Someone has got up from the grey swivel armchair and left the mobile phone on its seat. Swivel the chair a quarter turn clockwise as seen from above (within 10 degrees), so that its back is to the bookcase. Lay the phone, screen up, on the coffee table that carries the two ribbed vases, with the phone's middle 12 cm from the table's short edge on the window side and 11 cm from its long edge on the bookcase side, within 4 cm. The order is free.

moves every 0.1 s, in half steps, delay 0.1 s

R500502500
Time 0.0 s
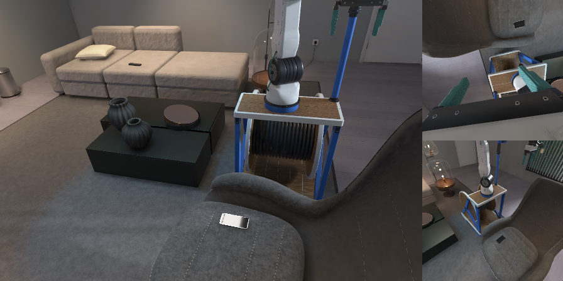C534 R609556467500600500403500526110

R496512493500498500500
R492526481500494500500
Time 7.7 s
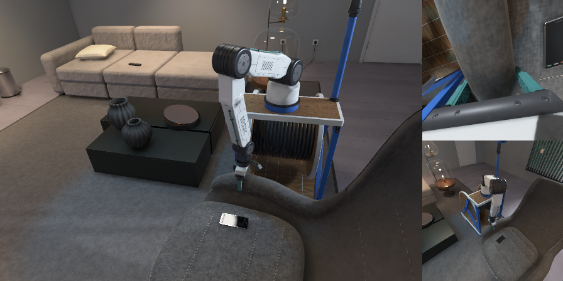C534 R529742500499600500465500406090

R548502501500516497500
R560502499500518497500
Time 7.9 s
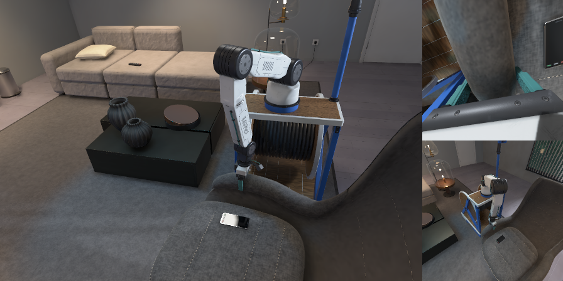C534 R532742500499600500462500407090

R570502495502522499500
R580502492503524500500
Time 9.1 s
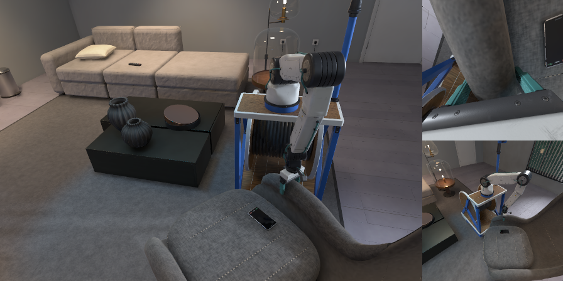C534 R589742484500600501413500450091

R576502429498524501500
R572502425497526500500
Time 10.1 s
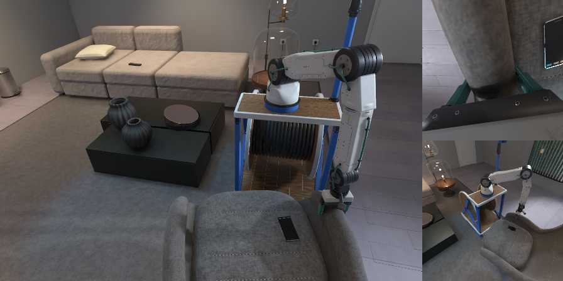C534 R624742443499600501400499504091

R523504407496526498500
R516504415497524497500
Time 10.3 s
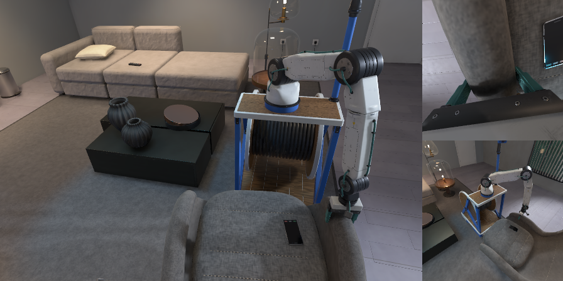C534 R628742432499600501401499516091

R510504428497520497500
R503504442497516497500
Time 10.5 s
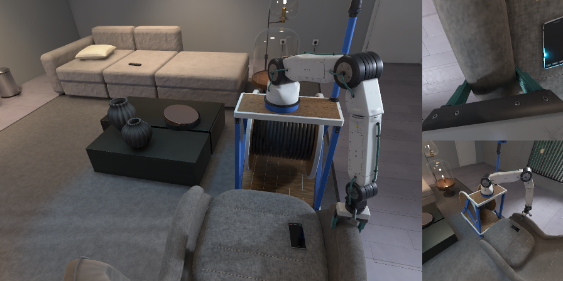C534 R630742423499600501403498526090

R499504459497510497500
R498504470497508497500
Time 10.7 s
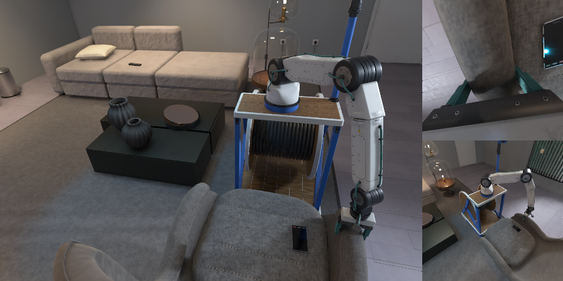C534 R631742416499600501405498532090

R497504484
R495504494
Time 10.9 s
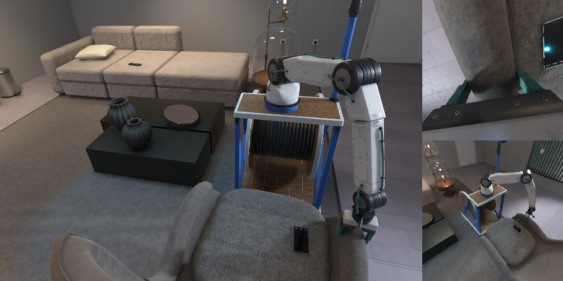C534 R631742413499600501406498535090

hold
hold
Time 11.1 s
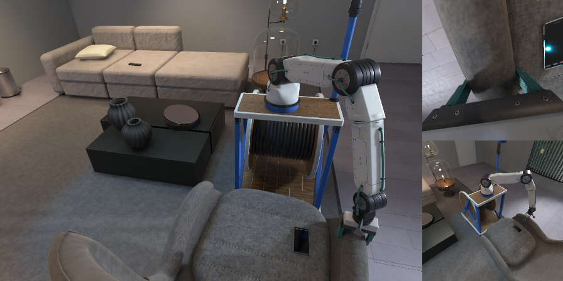C534 R631742412499600501406499535090

R494502500499500498520
hold
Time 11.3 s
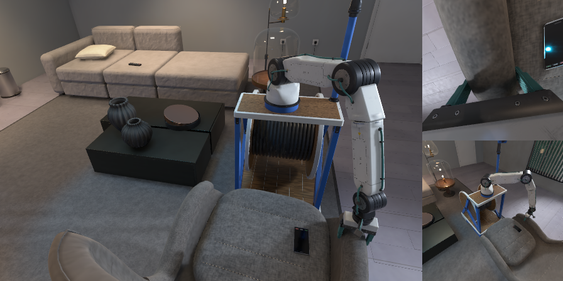C534 R631742412500600501406499535090

hold
hold
hold
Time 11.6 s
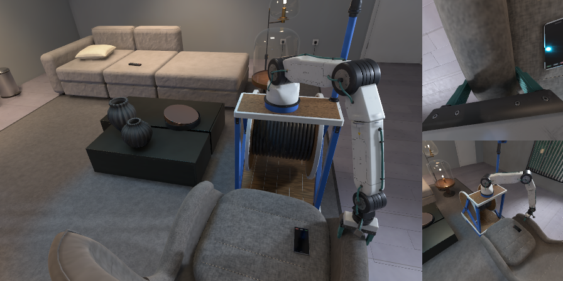C534 R631742412500600501406499535090

hold
hold
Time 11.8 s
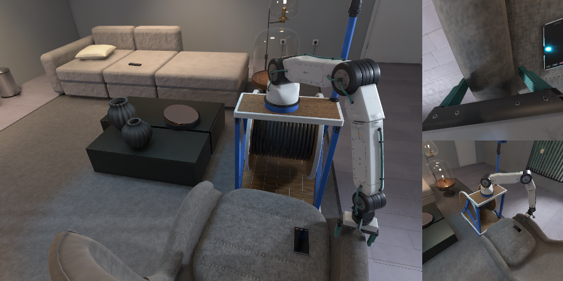C534 R631742412500600501406500535110

hold
R500504500
hold
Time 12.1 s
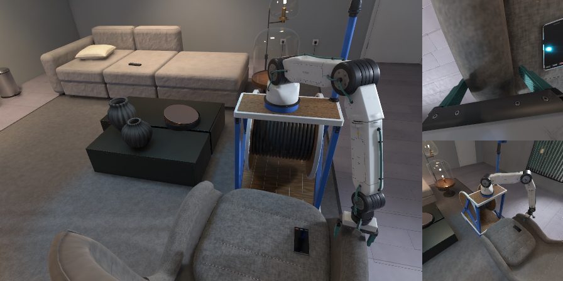C534 R631742412500600500406500535110

R500502500
hold
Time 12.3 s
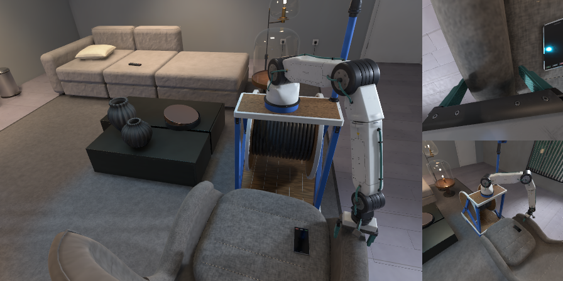C534 R631742412500600500406500535110

hold
R500486500
R502464499
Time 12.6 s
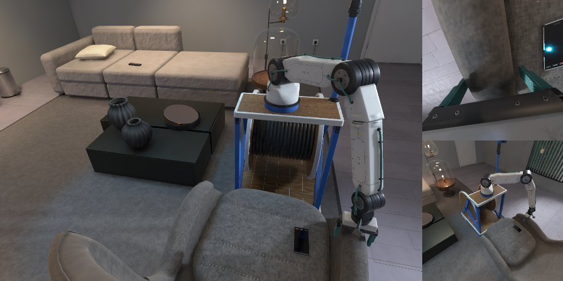C534 R631742412500600500406500535110

R502440496
R499426498500500500480
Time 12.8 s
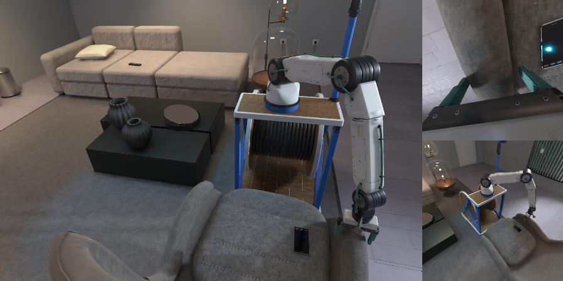C534 R631738412500600500406500535110

R483420504497500497500
R465430512493500495500
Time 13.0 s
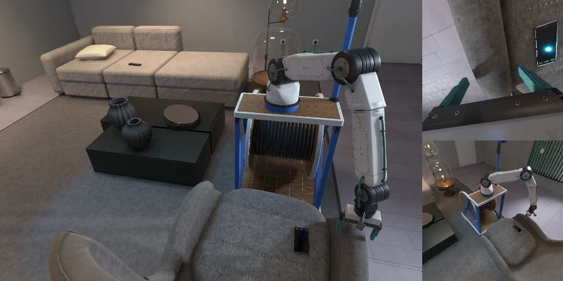C534 R631730412500600500406500535110

R441466517490500495500
R420504521488500495500
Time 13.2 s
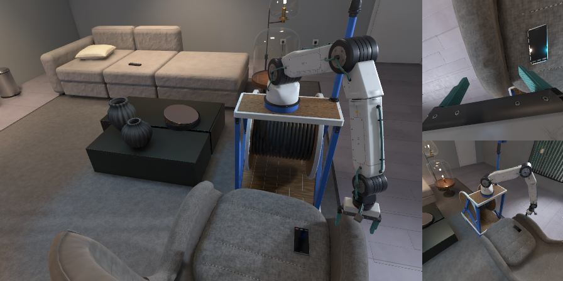C534 R627721413502600497406503535110

R410522524485500497500
R411524529483500499500
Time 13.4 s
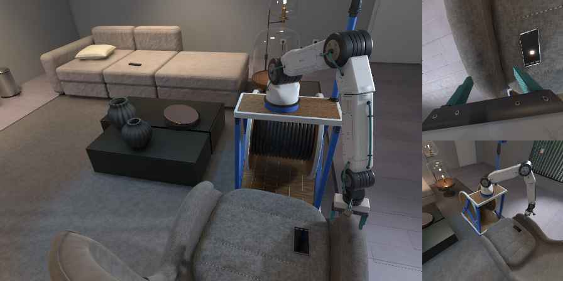C534 R618721415504600493407507535090

R411526532484500503500
R413530530485500507500
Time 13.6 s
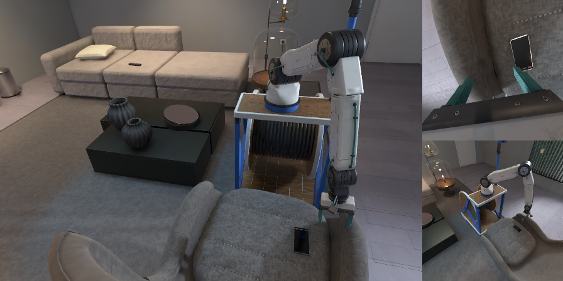C534 R609724418505599486407509534090

R423546530484498512500
R431562527483496514500
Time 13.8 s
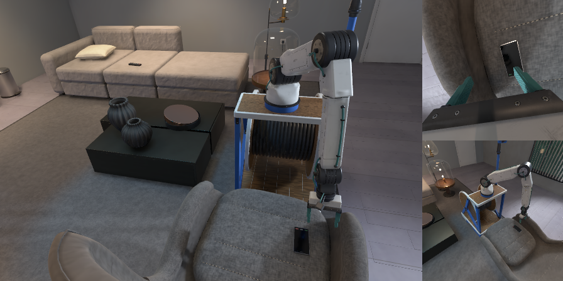C534 R599726421502598481406509534090

R447572522486494515500
R468576515488492513500
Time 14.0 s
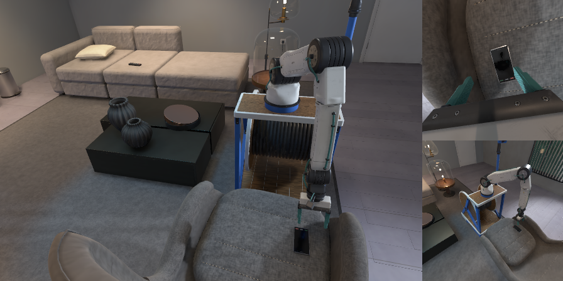C534 R591733424498597474405506532090

R484566506491494511500
R495548504494496508500
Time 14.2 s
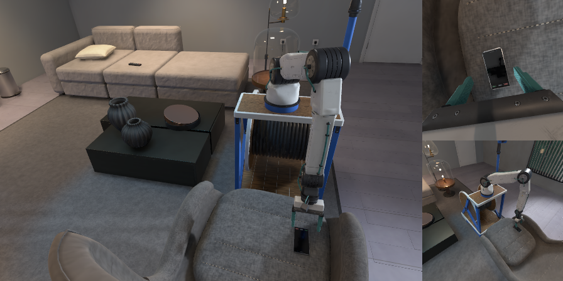C534 R588741426494595470404503529090

R500526503
R500512500498498501500
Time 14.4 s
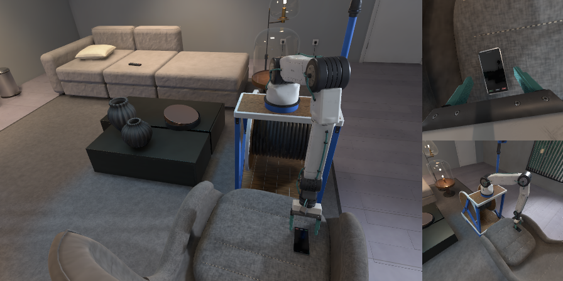C534 R587747427491594468404500527090

hold
hold
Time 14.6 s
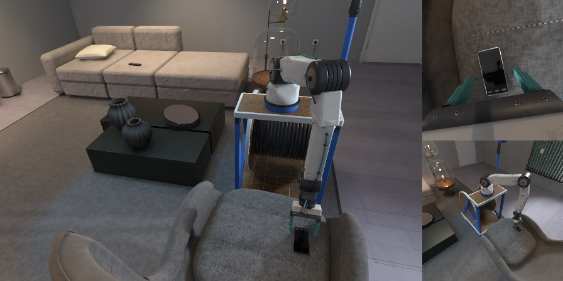C534 R587748427491594467404500527090

hold
R500514500
R500526500
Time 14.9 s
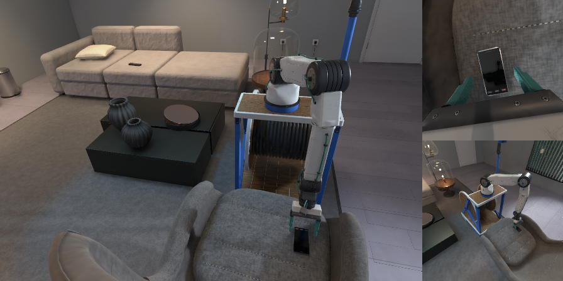C534 R587748427491594467404500527090

R500536500
R503540500
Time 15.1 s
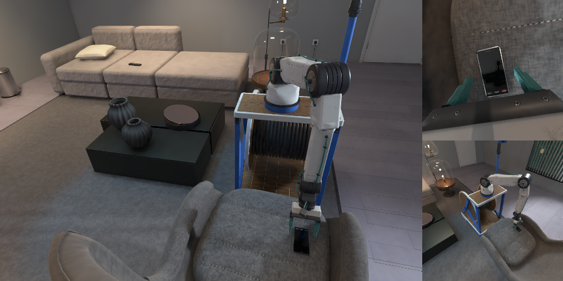C534 R587751427491594467404500527090

R502540499
R500536500
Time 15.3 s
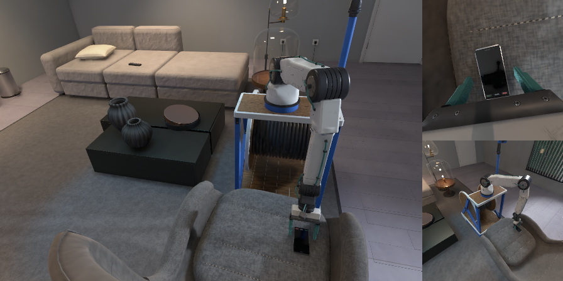C534 R587755427491594467404500526090

R500528500
R500522503
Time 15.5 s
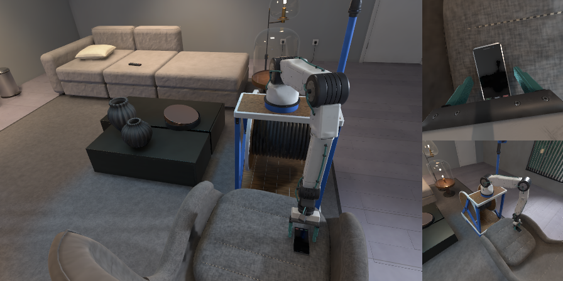C534 R587759426491594467404500527090

R500514500
hold
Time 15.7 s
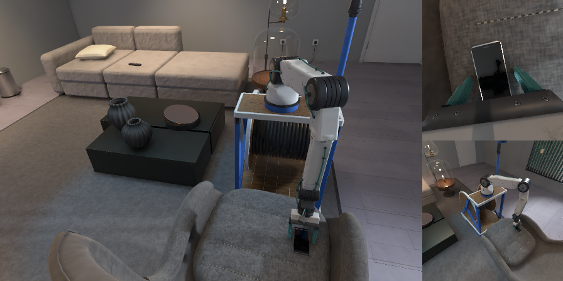C534 R587761427491594467404500527090

hold
R500506500500500500460
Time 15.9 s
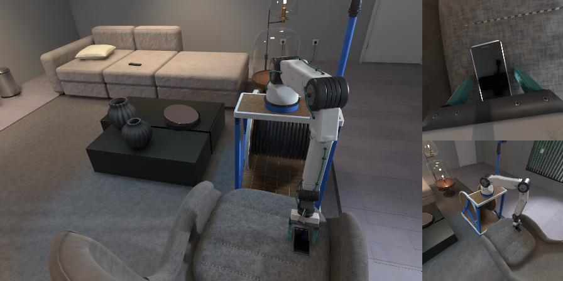C534 R587761427491594467404500527089

R500506500500500500460
R500506500500500500460
hold
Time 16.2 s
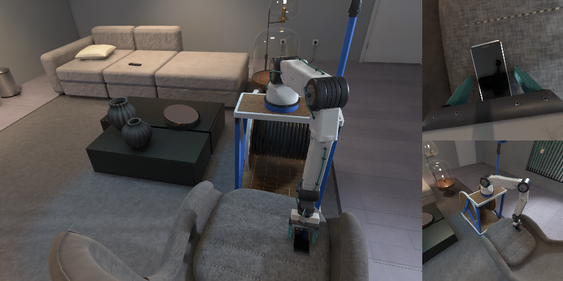C534 R587761427491594467404500527090

R500506500500500500460
R497506500501500502490
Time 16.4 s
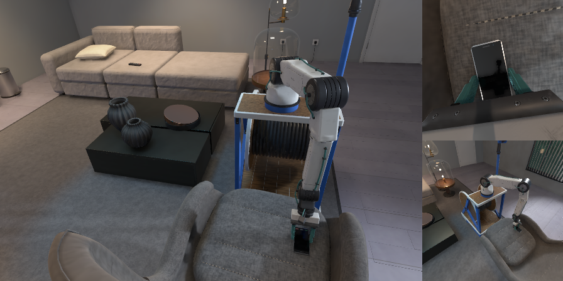C534 R587761427492594467404501526065

R497506500501500502490
R497506500501500502490
hold
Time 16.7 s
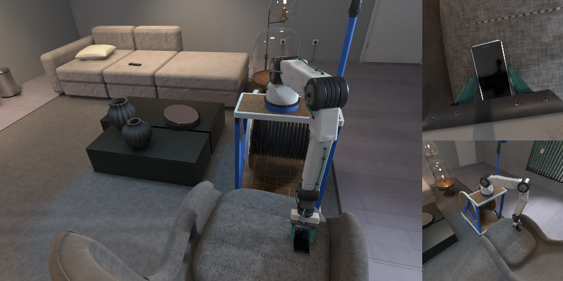C534 R587761427492594467403501526065

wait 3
R499492498
R499476498
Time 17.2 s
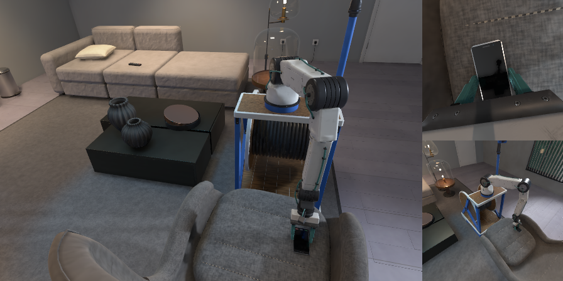C534 R587761427492594467403501526065

R500454497
R497438497
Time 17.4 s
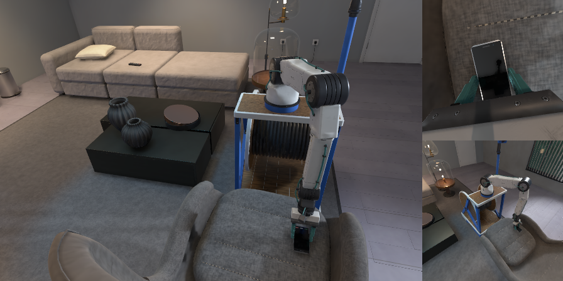C534 R587757426491594467403500526065

R492434499500502500500
R486442502500504500500
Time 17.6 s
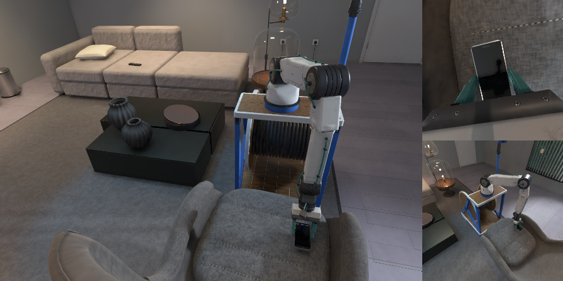C534 R587750426491594467404500526065

R483458502500504500500
R484474500
